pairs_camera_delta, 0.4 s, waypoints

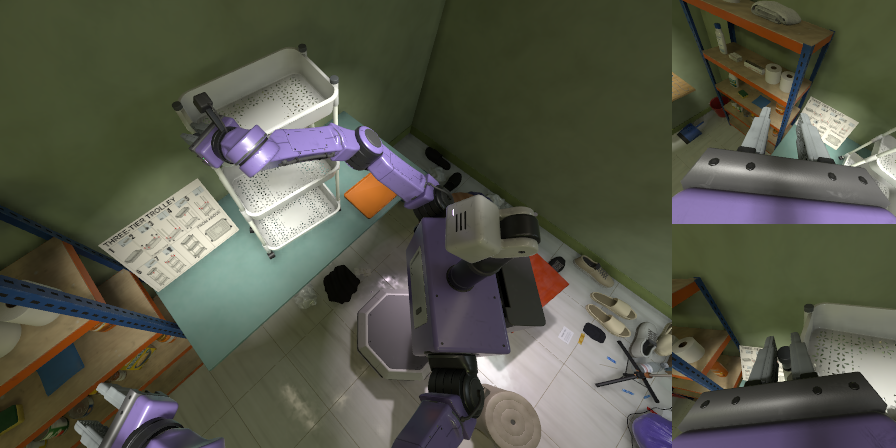R -311 -195 655, -78 -31 55, 52 -80 28, 21. L -339 265 432, -86 -6 51, 31 -86 41, 38. Base. Camera 1259, -2 -44 -90

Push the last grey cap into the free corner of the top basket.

R: position x=+1 y=+3 z=+10 rotation rx=+0.1 ry=+0.2 rz=-0.1 grip=-21 | L: position x=+0 y=+0 z=+0 rotation rx=+0.1 ry=-0.1 rz=+0.0 | base forward=+0 left=+0 turn_left=+0.0
